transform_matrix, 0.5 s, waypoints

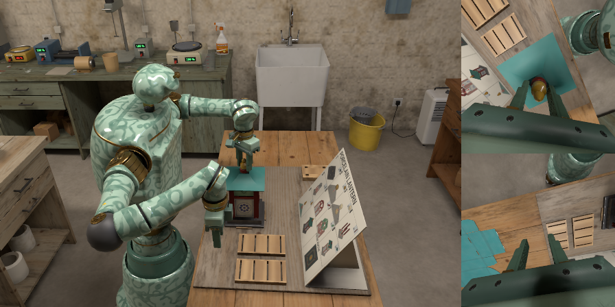R 392 -387 1062, 0 0 -100, -6 100 0, 39. L 422 -25 1071, 0 0 -100, -78 63 0, 37. Base. Camera 581 -1159 1839, -15 83 -53, 99 15 -4
right matrix: -0.998 -0.065 0.005 0.392 -0.065 0.998 -0.001 -0.387 -0.005 -0.002 -1.000 1.062; gripper: 0.039
left matrix: -0.629 -0.777 -0.002 0.422 -0.777 0.629 0.000 -0.025 0.001 0.002 -1.000 1.071; gripper: 0.037
base: 0.000 0.000 0.000

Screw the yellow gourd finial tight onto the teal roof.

left matrix: 0.253 -0.968 -0.006 0.421 -0.968 -0.253 0.005 -0.025 -0.006 0.005 -1.000 1.071
